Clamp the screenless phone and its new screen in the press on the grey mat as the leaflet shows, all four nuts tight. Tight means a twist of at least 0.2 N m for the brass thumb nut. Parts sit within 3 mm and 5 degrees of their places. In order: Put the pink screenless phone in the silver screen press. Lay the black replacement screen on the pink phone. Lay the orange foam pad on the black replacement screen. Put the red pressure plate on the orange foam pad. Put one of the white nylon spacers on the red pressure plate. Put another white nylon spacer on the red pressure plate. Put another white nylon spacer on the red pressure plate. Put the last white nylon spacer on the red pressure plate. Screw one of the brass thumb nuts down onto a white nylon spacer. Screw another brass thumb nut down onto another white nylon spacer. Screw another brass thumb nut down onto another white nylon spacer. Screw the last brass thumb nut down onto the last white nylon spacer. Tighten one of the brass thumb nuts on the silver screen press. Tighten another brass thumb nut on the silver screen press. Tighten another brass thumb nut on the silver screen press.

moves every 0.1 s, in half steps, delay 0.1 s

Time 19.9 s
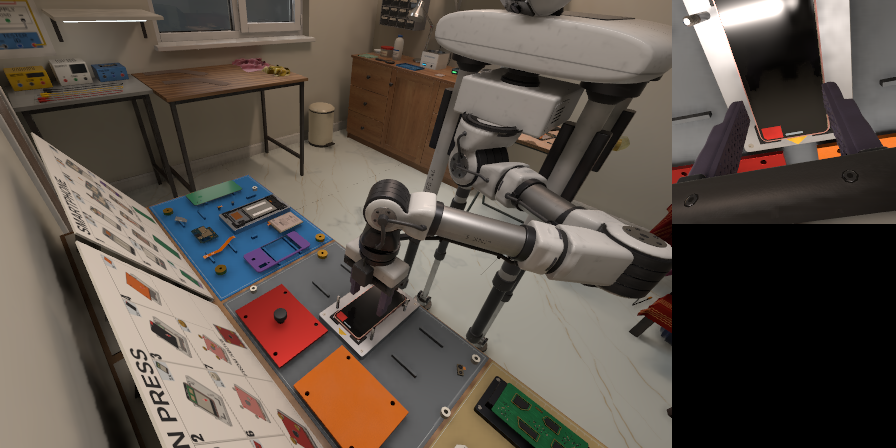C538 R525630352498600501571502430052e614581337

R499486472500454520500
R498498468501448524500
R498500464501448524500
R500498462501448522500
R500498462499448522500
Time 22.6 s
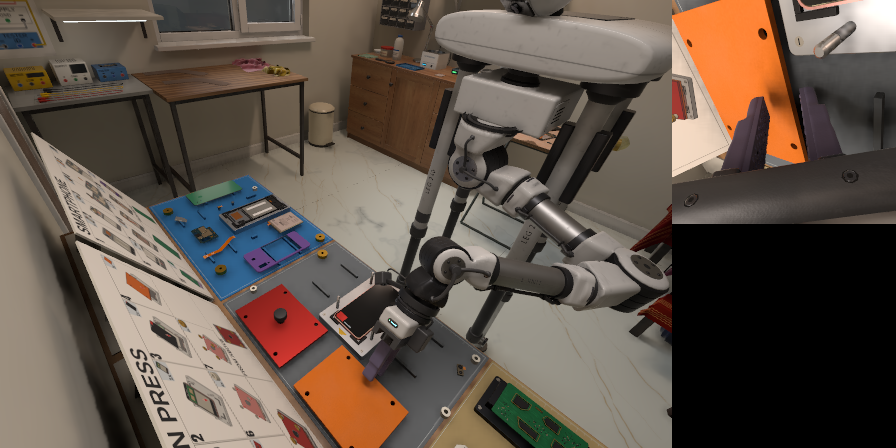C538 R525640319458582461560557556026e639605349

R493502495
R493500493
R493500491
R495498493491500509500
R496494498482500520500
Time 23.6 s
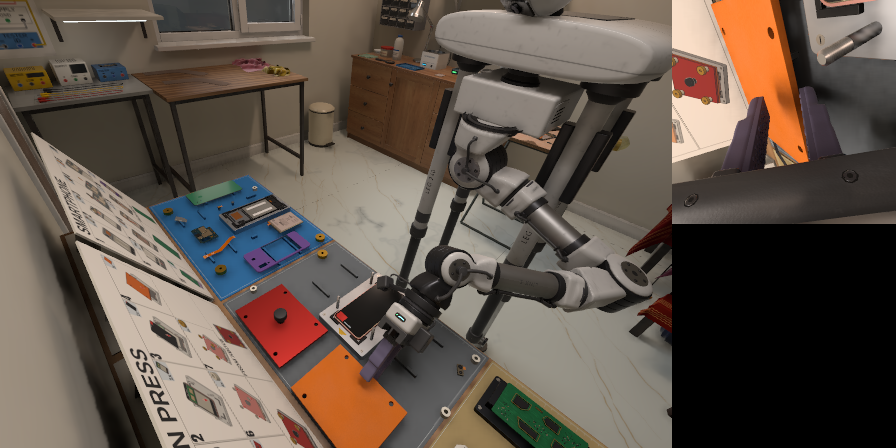C538 R523635317441560446543580541026e646618359

R493470495482500518500
R491472491
R489478487498500504500
R485490486
R485502488500500500492
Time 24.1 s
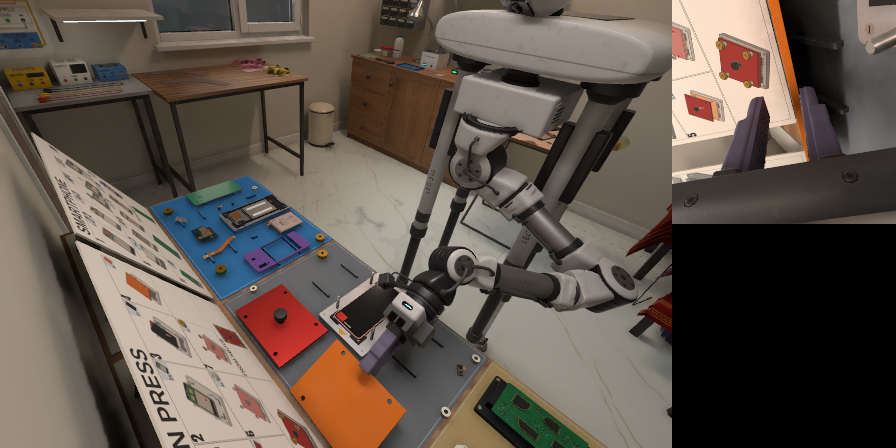C538 R521629315436548440535588533026e646622361

R493510493
R502512500
R504510504
hold
hold
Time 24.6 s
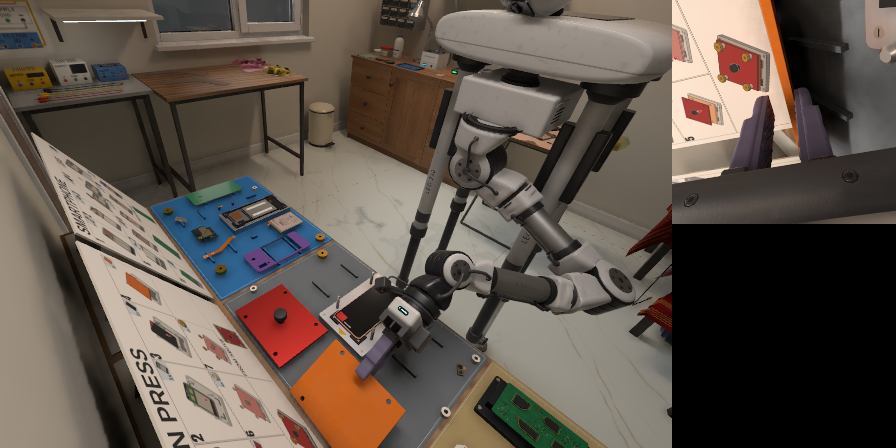C538 R519631314436548440535588533018e645623360

R500500500500500500482
hold
hold
hold
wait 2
R505480511502510496500
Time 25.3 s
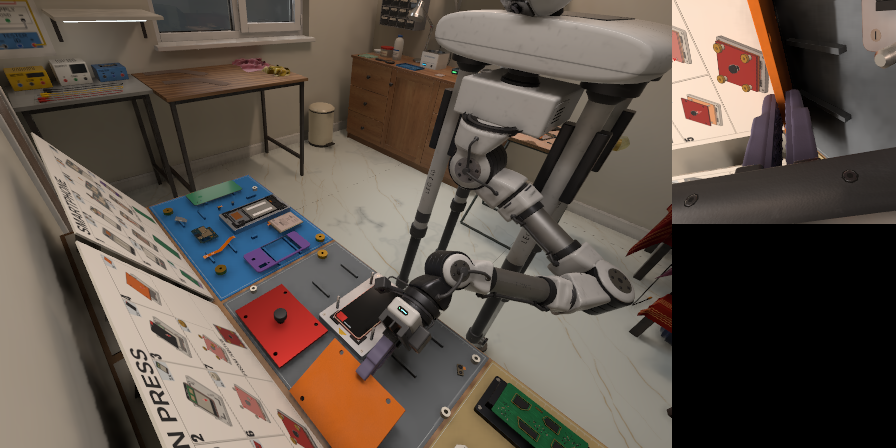C538 R519631314436548440535588533005e645623361

R509460525505522493500
R514448536507530493500
R516452540507534493500
R516464536505538494500e542426517
R513476530502540496500
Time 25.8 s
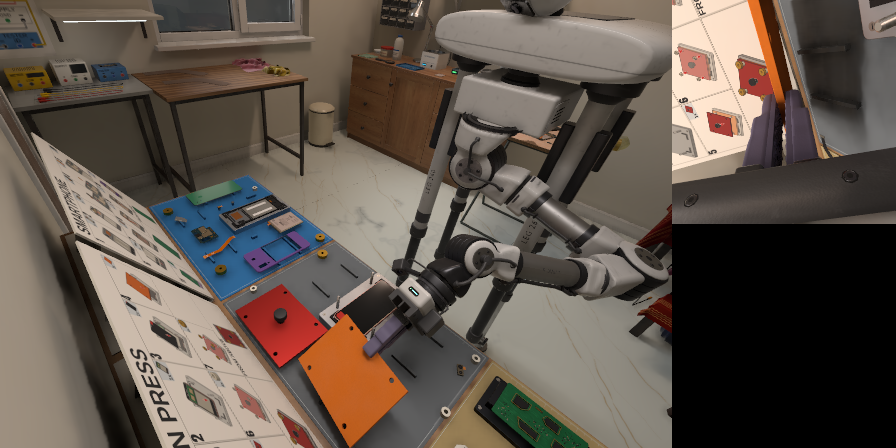C538 R522621322427554458547584527005e654603361

R511484525502540500500
R513486526500540500500
R515486526500540500500e514494516
R517488526500540500500
R515492530502540500500
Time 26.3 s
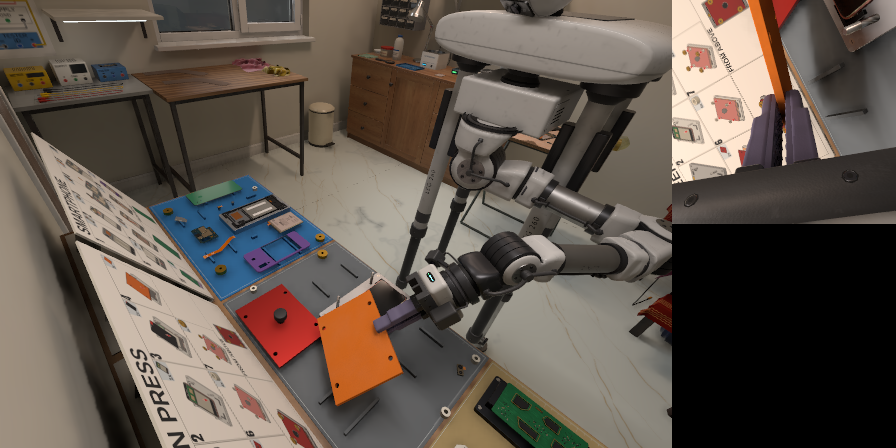C538 R526617328418555483554583511005e659596365

R515494530502540500500
R513496528502540500500
R513500528502540502500
R511504527503540506500
R509506527507538513500
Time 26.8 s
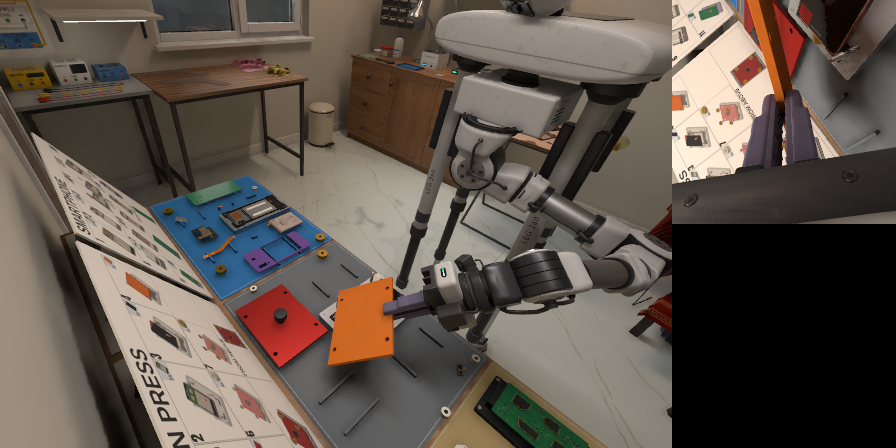C538 R530615335417554514554584492005e657606365

R509508525508536515500
R509510525508536515500
R509512523508536515500
R507514523508534515500
R507516523508534515500
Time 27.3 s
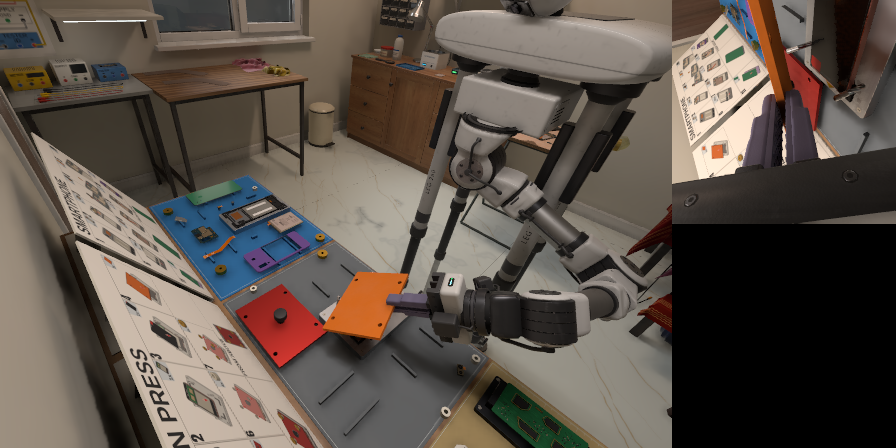C538 R533618343421540547536591482005e649622364

R509516523508536515500
R510516521509534513500
R508514517509528511500
R505508511505516507500
hold
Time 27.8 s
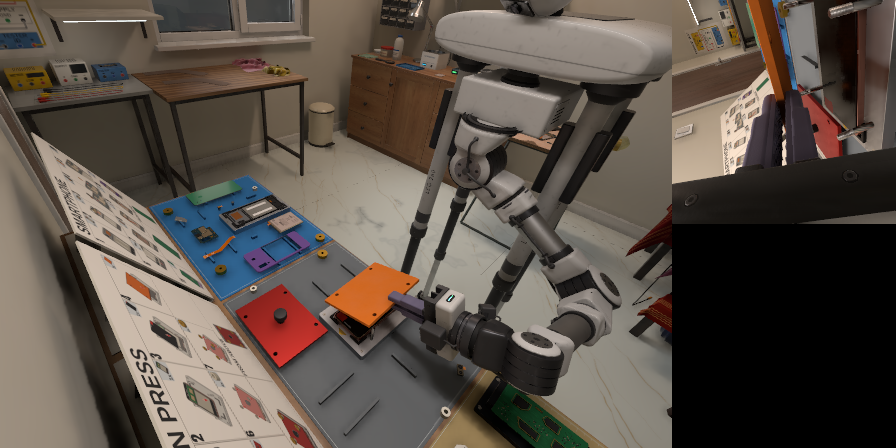C538 R535622348433528569520596481005e642629362

hold
R500500500500500500500
R500500500500500500508
R500504502e504496500
R500508504498500502500
R502510502
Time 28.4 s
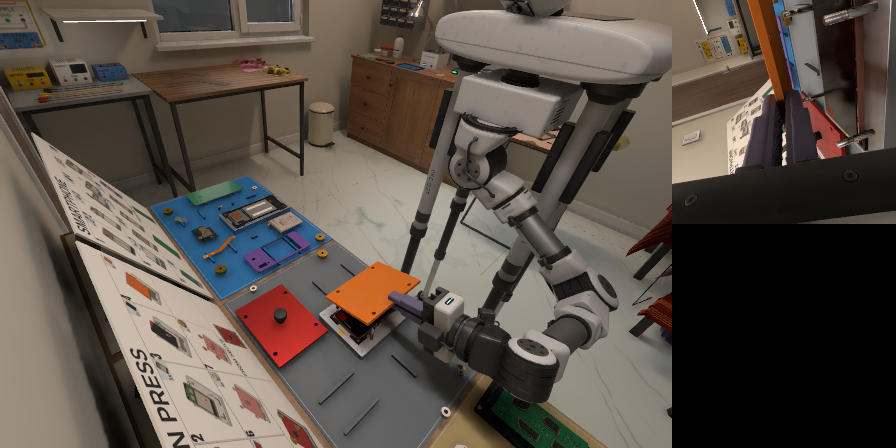C538 R535622348434527570519596481005e642629362

R500508500
R500508500500500500508
R500508500
R502506498
R502504496e494514503
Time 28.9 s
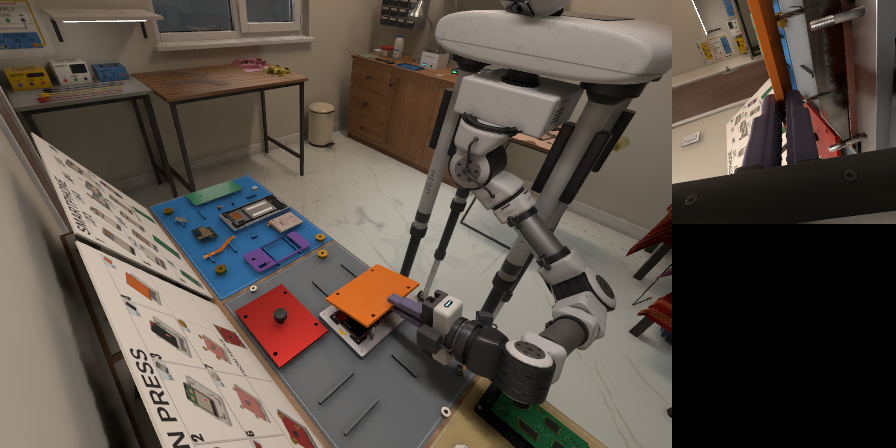C538 R535625348434527570518596480006e642630363

R504508496e489522507
R504514496e489522509
R502516496e493516507
R502516496498500498508e498510504
R502518496e500506504
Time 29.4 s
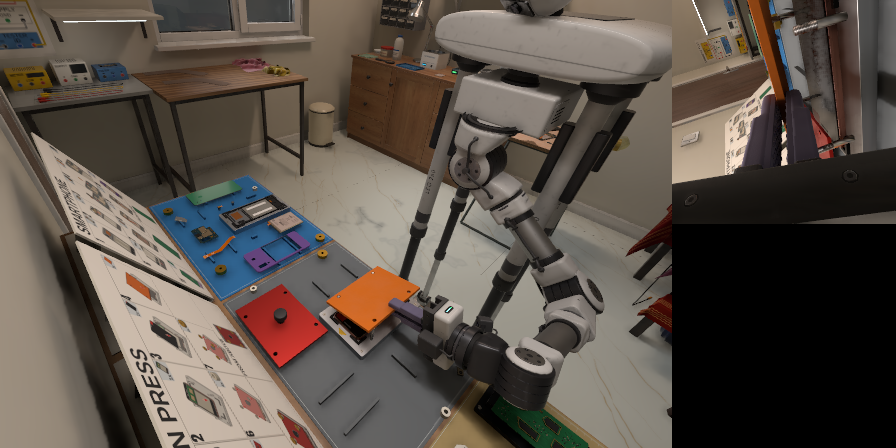C538 R536627348434526570518596480006e640635365

R502516496498500498508e500504504
R502514498e502502504
R502512498498500500508e502502502
R502510498e502502502
R500510498e500502502
